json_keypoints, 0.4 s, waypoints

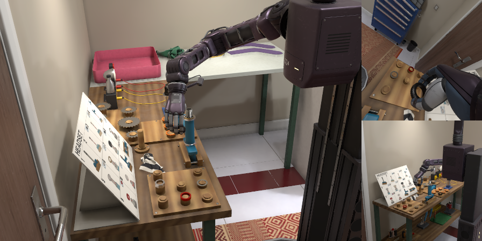R 437 -120 987, 0 0 -100, 29 96 0, 36, tips 13 15 104, 18 62 105, 3 64 105, -11 58 102, -23 59 92. Base. Camera 611 913 1557, -15 -88 -46, -98 19 -4
{"arm": {"points": [436.8, -119.7, 1106.8, 429.3, -146.7, 986.9, 445.3, -93.4, 986.8], "thumb": [12.6, 15.0, 104.4], "index": [17.9, 62.5, 105.3], "middle": [3.2, 64.1, 105.4], "ring": [-10.8, 57.5, 102.1], "little": [-23.2, 59.5, 91.8]}, "base": [0.0, 0.0, 0.000]}

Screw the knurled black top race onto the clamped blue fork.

{"arm": {"points": [403.9, -184.3, 1136.6, 406.1, -205.4, 1016.7, 401.9, -164.5, 1016.5], "thumb": [13.0, 32.4, 100.5], "index": [17.4, 53.3, 103.8], "middle": [3.6, 57.1, 103.5], "ring": [-10.7, 57.1, 102.1], "little": [-23.1, 59.3, 91.8]}}
